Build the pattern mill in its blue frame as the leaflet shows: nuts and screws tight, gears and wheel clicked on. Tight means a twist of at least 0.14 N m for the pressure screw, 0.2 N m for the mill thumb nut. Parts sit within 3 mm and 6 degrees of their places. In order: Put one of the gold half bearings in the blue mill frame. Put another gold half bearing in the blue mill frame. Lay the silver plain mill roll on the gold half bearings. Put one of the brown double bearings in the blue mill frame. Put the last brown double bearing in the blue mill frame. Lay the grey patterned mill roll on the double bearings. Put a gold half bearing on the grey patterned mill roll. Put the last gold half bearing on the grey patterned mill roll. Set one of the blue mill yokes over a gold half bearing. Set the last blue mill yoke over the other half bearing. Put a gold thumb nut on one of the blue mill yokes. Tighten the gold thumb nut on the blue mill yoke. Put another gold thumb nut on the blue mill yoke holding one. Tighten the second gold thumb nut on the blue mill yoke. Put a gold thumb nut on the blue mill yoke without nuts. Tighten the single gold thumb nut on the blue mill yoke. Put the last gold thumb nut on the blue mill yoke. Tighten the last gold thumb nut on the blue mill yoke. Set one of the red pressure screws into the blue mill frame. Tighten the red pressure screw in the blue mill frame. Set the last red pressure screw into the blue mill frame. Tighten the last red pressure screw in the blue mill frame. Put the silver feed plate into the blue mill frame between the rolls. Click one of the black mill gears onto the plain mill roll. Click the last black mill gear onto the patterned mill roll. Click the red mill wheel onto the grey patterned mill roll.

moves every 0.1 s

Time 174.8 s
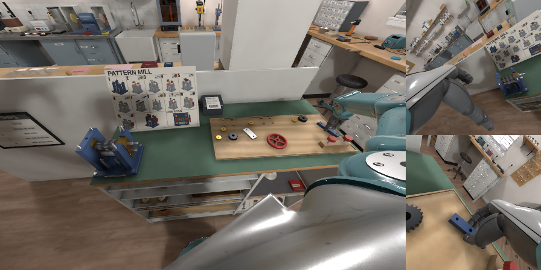C547 R665624373500600500593500536017t515530624i524561625m506562625e612546303 L406515275500600500550500413096t515512623i521394624m504394625e379513214 E470548

hold
R500500500t502523492i498487496m499489495
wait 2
R500490500
R499477500
R495458499
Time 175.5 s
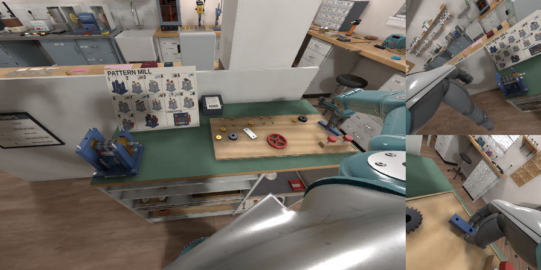C548 R664620373500600500593500536017t514530624i523561626m506561625e613544301 L406515275500600500550500413096t515512623i521394624m504394625e379513213 E470548

R487447497500500501500
R469450494500499501500e519481469
R450463491500496500500e517487467
R437477489500487500500e514488468
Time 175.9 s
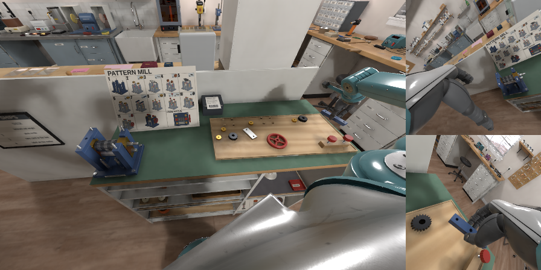C547 R652601370500600500592500538017t514530624i523561626m506561625e621536289 L406515275500600500550500413096t515512623i521394624m504394625e379512214 E470548

R433487487499478500500e511489471
R431493486499473501500
R429494487499472501500
R429494487499472501500
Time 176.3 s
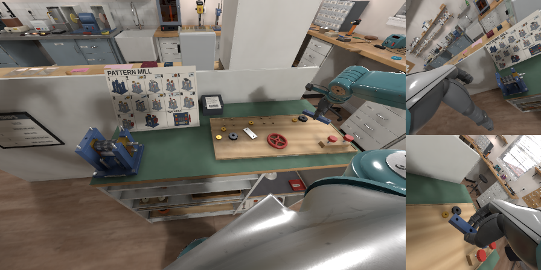C547 R624597365501600501574499567017t514530624i523561626m506561625e625531279 L406515275500600500550500413096t515512623i521394624m504394625e379512214 E470548

R429494487499472501500
R430494486499472501500
R429494486499472501500e499503503
R429494487499472501500e499505507
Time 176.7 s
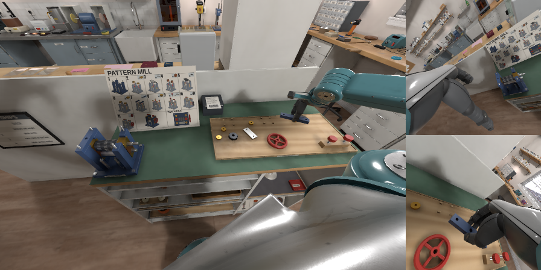C547 R596594359501600500542499591017t514530624i523561626m506561625e625531277 L406515275500600500550500413096t515512623i521394624m504394625e379512214 E470548

R429494488499472501500e498505512
R430494487499472501500e495505518
R429494487499472501500e492507524
R430493487499472501500e489509529
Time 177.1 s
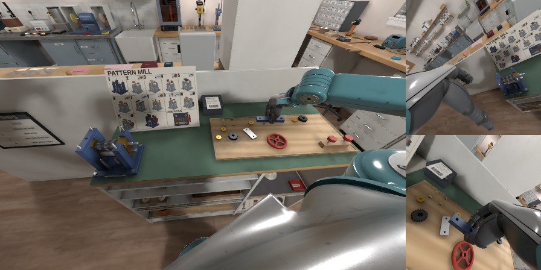C547 R566591354501600500503500600017t514530624i523561626m506561625e623533284 L406515275500600500550500413096t515512623i521394624m504394625e379512214 E470548

R431494486499472501500
R431493487500473501500
R431494487500473501500
R431493487500473501500
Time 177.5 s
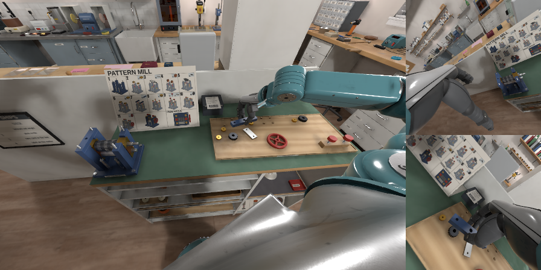C547 R537589349500600500464500593017t514530624i523561626m506561625e615538300 L406515275500600500550500413096t515512623i521394624m504394625e379512214 E470548

R431493487500473500500
R432493487500473500500
R432492488500472501500e454508539
R432493488500472501500e452505535
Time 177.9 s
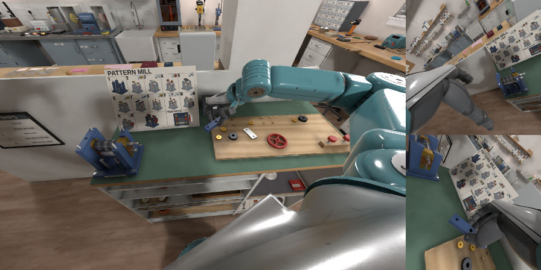C547 R509586343501600500431500572017t514530624i523561626m506561625e598543317 L406515275500600500550500413096t515512623i521394624m504394625e379512214 E470548

R431493487500473501500e447506532
R431493487500473501500e442505528
R432492487500473500500e441504523
R432492487500473500500e437501518
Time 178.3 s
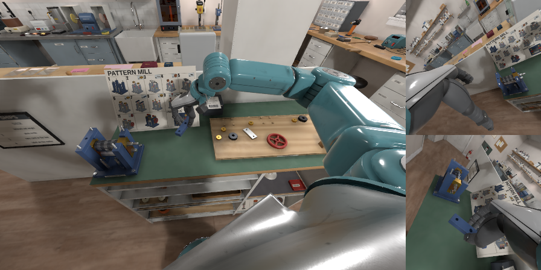C548 R480584338501600500408501539017t514530624i523561626m506561625e574545329 L406515275500600500550500413096t515512623i521394624m504394625e379512213 E470548

R432492487500474501500e436500512
R437494488500475501500e439500506
R444494490500478501500e444499501
R458496492500483501500e457499498
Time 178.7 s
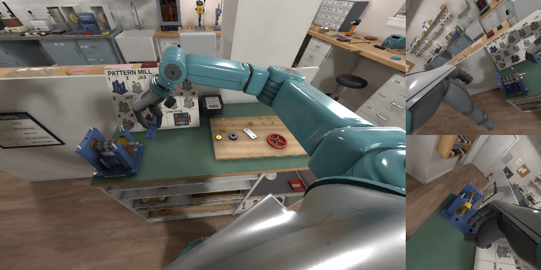C547 R453581333501600500400501504017t514530624i523561626m506561625e548545333 L406515275500600500550500413096t515512623i521394624m504394625e379512214 E470548

R472497495500489501500
R483498497501494501500
R485499497501496501500
R470499495
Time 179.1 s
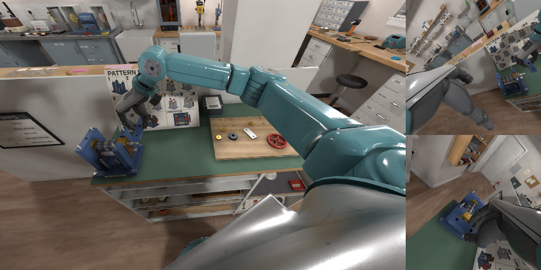C547 R444580331500600500400500492017t514530624i523561626m506561625e538545331 L406515275500600500550500413096t515512623i521394624m504394625e379512214 E470548

R453498492
R454499491t501523492
R466501493
R481504496
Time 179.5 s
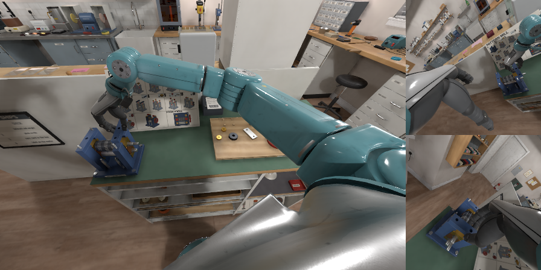C547 R427581328500600500400500491017t513530624i523561626m506562625e521544326 L406515275500600500550500413096t515512623i521394624m504394625e379513214 E470548

R490504498
R496503500
hold
hold
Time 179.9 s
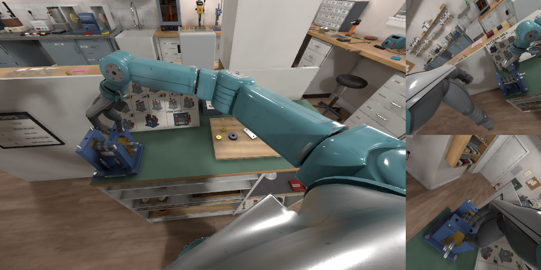C547 R424582328500600500400500492016t513530624i523561626m506562625e518545325 L406515275500600500550500413096t515512623i521394624m504394625e379513214 E470548

hold
hold
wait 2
R499500500499501500500
R498502500497503501500
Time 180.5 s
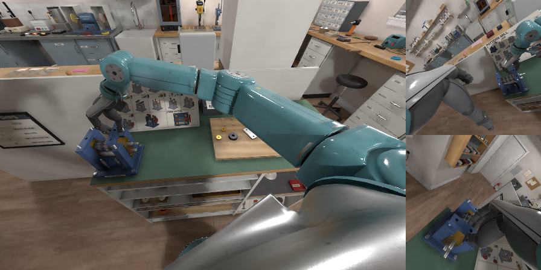C547 R424582328500600500400500492016t513530624i523561626m506562625e518545325 L406515275500600500550500413096t515512623i521394624m504394625e379513214 E470548

R498503500497504501500
R499504500
R500504500t503523492
R500505499
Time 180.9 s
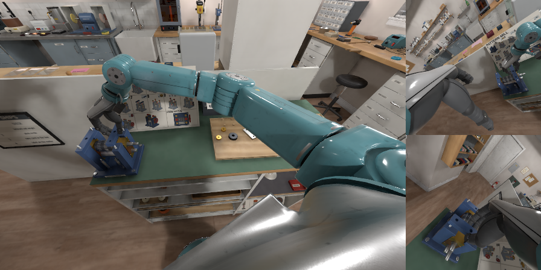C547 R423584328499600497400499496016t513530624i523561626m506562625e518546324 L406515275500600500550500413096t515512623i521394624m504394625e379513214 E470548

R500505500
R500505500
R500504500e502500501
R500504500e502499501
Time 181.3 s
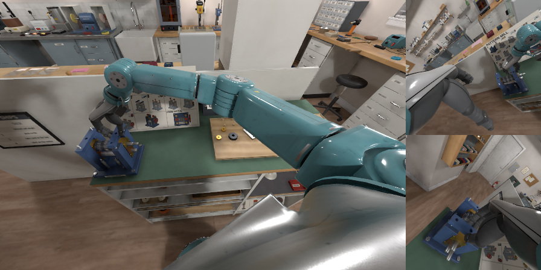C547 R423586328499600497400499496016t513530624i523561626m506562625e519547324 L406515275500600500550500413096t515512623i521394624m504394625e379512214 E470548

R500504500
R500504500
R501505499
R500505499
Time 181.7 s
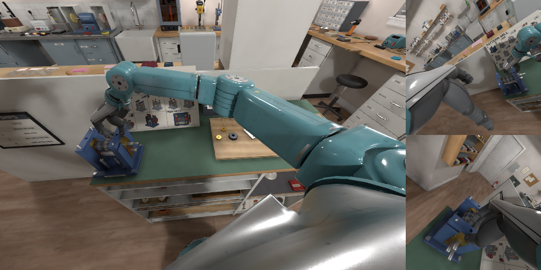C547 R423588328499600497400499496016t513530624i523561626m506562625e519547325 L406515275500600500550500413096t515512623i521394624m504394625e379512214 E470548

R500505500
R500504500
R500503500
hold
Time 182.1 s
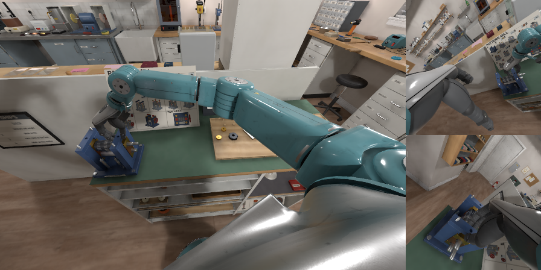C547 R423590327499600497400499496016t513530624i523561626m506562625e519549324 L406515275500600500550500413096t515512623i521394624m504394625e379512214 E470548

hold
R500501500t503517495i499490497m500492497
Rt501506499i500497499m500497499
Rt500499500i500501500m500501500
Rt500499500i499501500m500501500
Rt500499500i499502500m500502500
Rt500498500i500502500m500502500
Rt500495500i500507500m500505500
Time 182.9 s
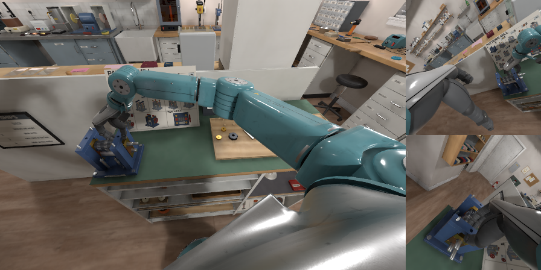C547 R423590327499600497400499496022t513527625i523563626m506564625e519549324 L406515275500600500550500413096t515512623i521394624m504394625e379512214 E470548

Rt501496500
Rt501499500i500504500
Rt501501500
Rt501501500
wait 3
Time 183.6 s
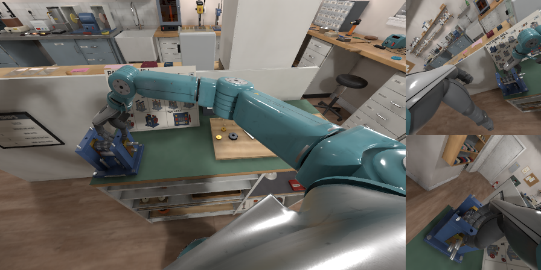C547 R423590327499600497400499496030t515524625i523569626m506569626e519549324 L406515275500600500550500413096t515512623i521394624m504394625e379512214 E470548

R500490500t500497500i501503500m500504500
R503480501
R518473505
R536475511
